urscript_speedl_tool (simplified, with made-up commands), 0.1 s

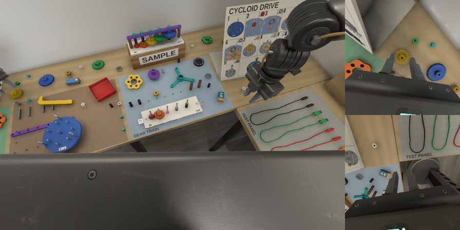R 296 509 312, 0 100 0, 41 0 -91, 24. L -737 577 398, -20 97 17, 67 1 75, 40. Base. Camera 630, 0 91 42, 100 0 0

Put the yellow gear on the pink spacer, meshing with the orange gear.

right: speedl(in_tool([0.000, 0.000, 0.000, 0.00, 0.00, 0.00]), a=5)
right: rq_move(200)
left: speedl(in_tool([-0.004, 0.001, 0.005, 0.00, 0.00, 0.00]), a=5)
left: rq_move(163)
set_base([0.000, 0.000, 0.00])
